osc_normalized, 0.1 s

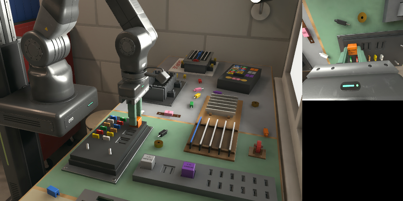R 416 -95 57, 0 0 -100, -1 -100 0, 26. Base. Camera 697 -773 466, -29 85 -43, 95 33 0

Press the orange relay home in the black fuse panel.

[0.000, 0.000, 0.000, 0.000, 0.000, 0.000, 0.25, 0.000, 0.000, 0.000]
